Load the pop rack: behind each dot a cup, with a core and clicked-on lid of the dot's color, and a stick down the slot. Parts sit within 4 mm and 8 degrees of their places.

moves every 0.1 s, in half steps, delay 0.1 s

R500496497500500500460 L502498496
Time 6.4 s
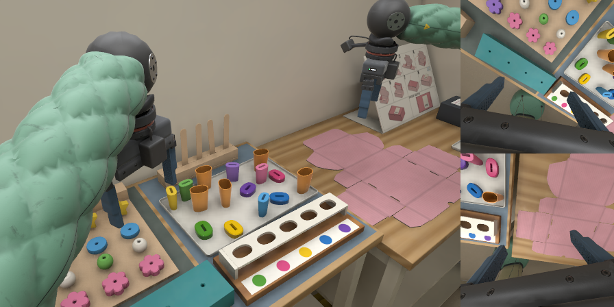C532 R588589451500600500553500585110e713553441 L466585356500600500553500585110e472544230

R496492498500504500460 L495494486
R487486499500512500460 L485490469
R476486501500522500468 L468484447
R466492501500532500500 L455482426
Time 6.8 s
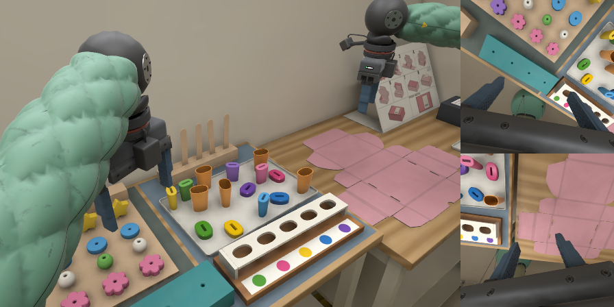C532 R586587451500600500558500582051e711553441 L464584352500600500553500585110e472544227

R460502502500538500500 L457482425e496500451
R458506504502540499500 L468486444e499494471
R459510505502540499500e442510513 L485488469e499498496
R460512507501540502500
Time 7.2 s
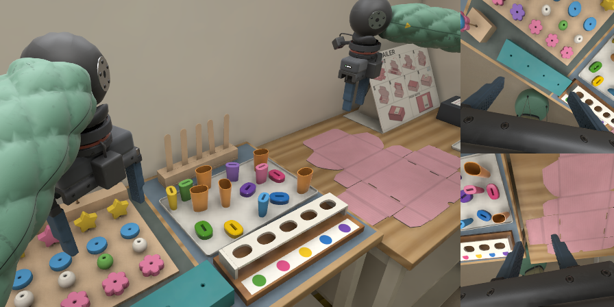C532 R577588452501600500578499563048e703554443 L455581340500600500553500585110e471543215

R460512507501540502500
R459514505500540500500
R455512503500540500500
R455512503501540502500
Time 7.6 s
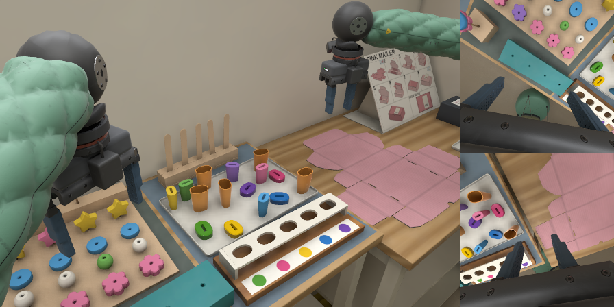C532 R568592455501600500593500538048e695556445 L455581339500600500553500585110e471543214

R458514504501540502500
R459514505500540500500
R461516504500540500500
R458518504502540499500
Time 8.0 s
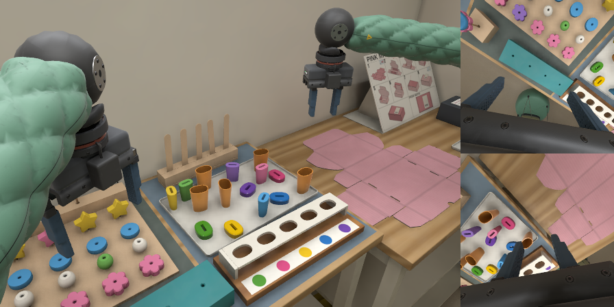C532 R559596456500600499600500509048e686558446 L455581339500600500553500585110e471543214

R458518504503538500500
R458518504501538502500e447510502
R459520505500540500500
R458520504500540500500
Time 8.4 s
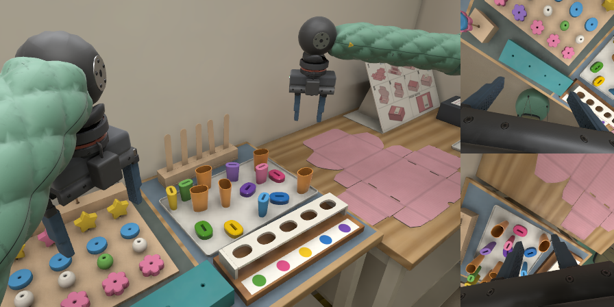C532 R550601458500600500598500480048e677560447 L455581339500600500553500585110e471543214

R458520504501540502500
R458522504501540502500
R459522505500540500500
R458524504500540500500
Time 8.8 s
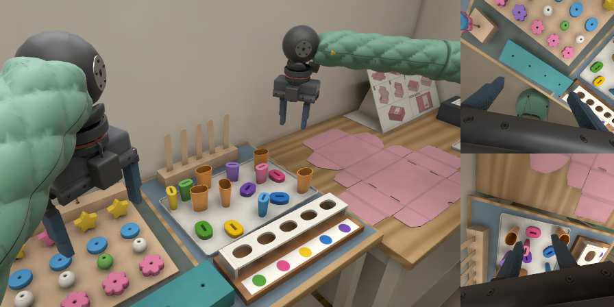C532 R541606459500600500588500453048e669562447 L455581339500600500553500585110e471543214

R458526504502540499500
R459526505503538500500
R456526505501540502500
R459528505501540502500
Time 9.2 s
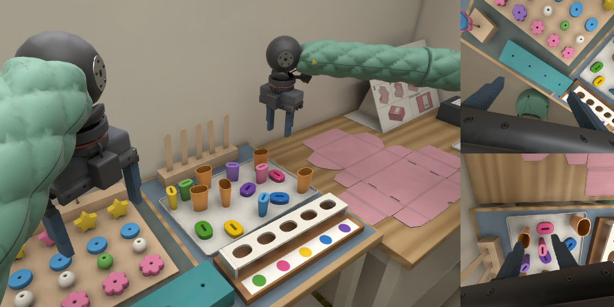C532 R532612461500600500571500429048e659565446 L455581339500600500553500585110e471543214

R458536504500540500500
R461542504500538500500
R467542502501532502500
R478536501503522500500
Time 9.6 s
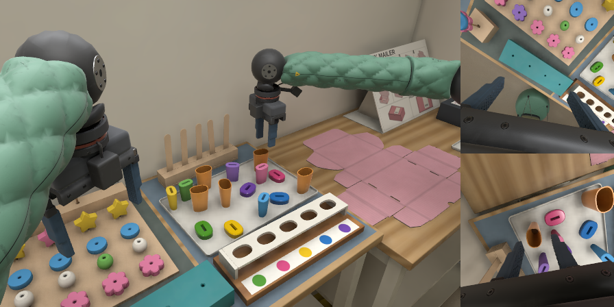C532 R523621462500600499548499412048e650569444 L455581339500600500553500585110e471543214

R490524500
R498508497500504500500
hold
R500494497
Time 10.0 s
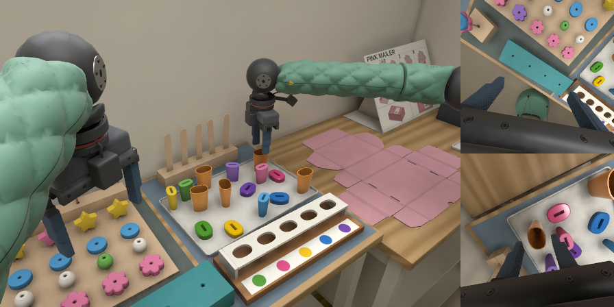C532 R521626463501600500541499409048e647572444 L455581339500600500553500585110e471543214

hold
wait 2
R502492496 L501496494
hold
hold
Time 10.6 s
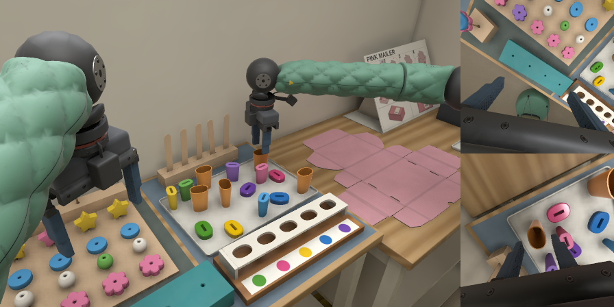C532 R521625463500600500541499409048e647571444 L455581339500600500553500585110e471543214

hold
hold
R502506496
R505514496501502502500
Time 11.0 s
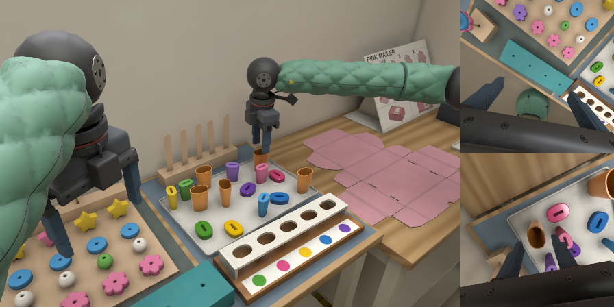C532 R521625463500600500541500409048e647571444 L455581339500600500553500585110e471543214

R506520498
R504520499
R500514497
hold
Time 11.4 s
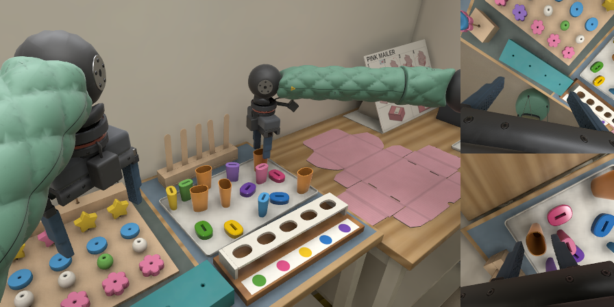C532 R522630463500600500540500408048e648573443 L455581339500600500553500585110e471543214

R500498497
R500498497500500500480
hold
hold
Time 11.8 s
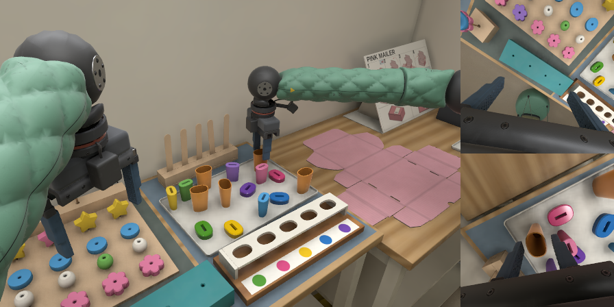C532 R522631463500600500540500408038e648574443 L455581339500600500553500585110e471543214

hold
R502492496
R502476496500500500495
R501456494
R497430480e477476499
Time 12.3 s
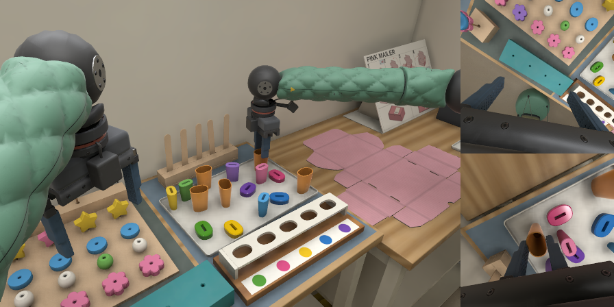C532 R522629463500600500540500408031e648573443 L455581339500600500553500585110e471543214

R495416459502498499500
R489418434500496500500
R486434413500494500500
R485450402500494500500
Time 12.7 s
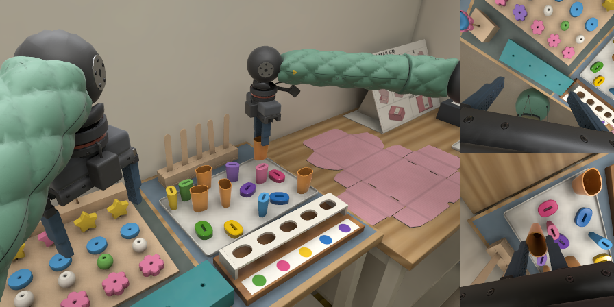C532 R520614455500600500541500409031e647567444 L455581339500600500553500585110e471543214

R484462400499494498500
R482472399499494498500
R482476391500494500500
R483482393500494500500
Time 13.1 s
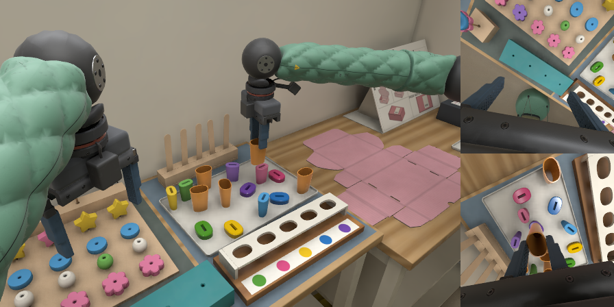C532 R516606435500600500545500411031e643566443 L455581339500600500553500585110e471543214

R483488393499494498500
R484494390499494498500
R483498393500494500500
R482502391498494501500e440510479
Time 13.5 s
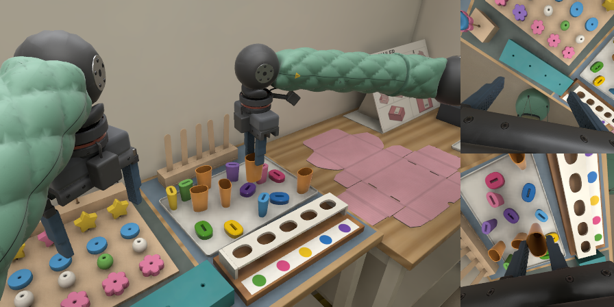C532 R513604413501600500549500413031e635567441 L455581339500600500553500585110e471543214

R482504391498494501500
R483510393500494500500
R484518397500494500500
R485530402500494500500
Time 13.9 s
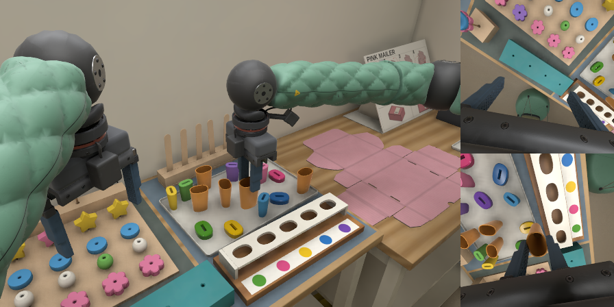C532 R509606391500600500553500415031e625568438 L455581339500600500553500585110e471543214

R487536415500494500500
R493536443
R497530470
R502516489
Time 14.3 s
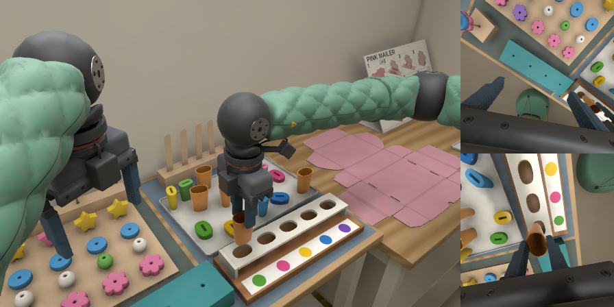C532 R505613374500600500556500417031e616573434 L455581339500600500553500585110e471543214

hold
hold
hold
hold
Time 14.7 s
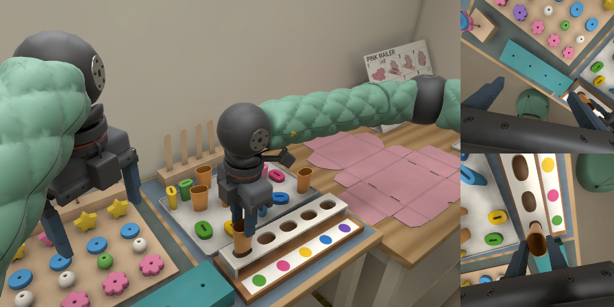C532 R505616372500600500556500417031e615574433 L455581339500600500553500585110e471543214

hold
R501496502
hold
R503498500
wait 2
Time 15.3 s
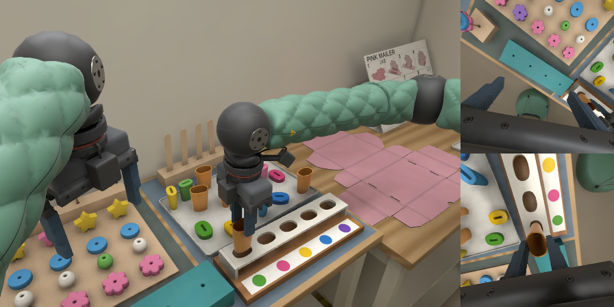C532 R505616373500600500556500417031e616574433 L455581339500600500553500585110e471543214

hold
R502502499500502500500
R500512500
R500528500500502500500
R502542499
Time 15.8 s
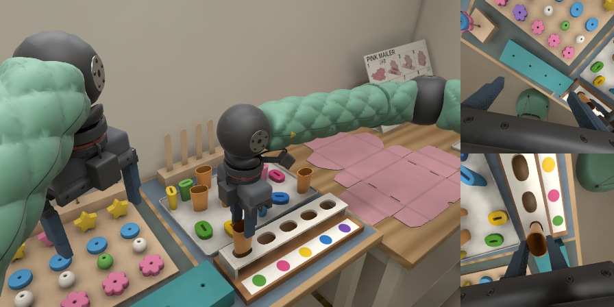C532 R505617373500600500555500417031e616575433 L455581339500600500553500585110e471543214

R502542499
R502532499
R502516499
hold
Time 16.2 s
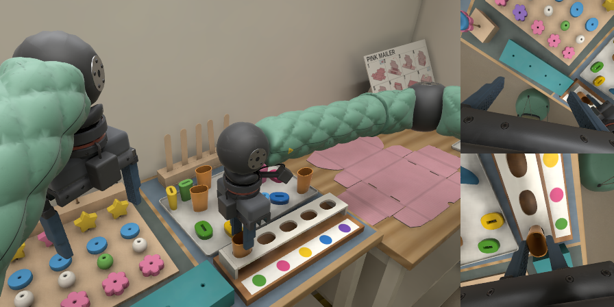C532 R505626373501600500555500416031e616579433 L455581339500600500553500585110e471543214

hold
R502496499500500500517
hold
hold
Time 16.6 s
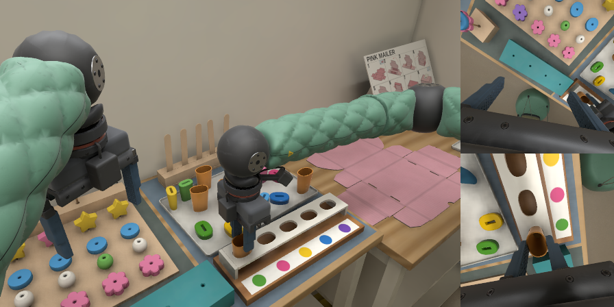C532 R505626373500600500555500416032e616579433 L455581339500600500553500585110e471543214

hold
R503494498
R503478498
R500462503
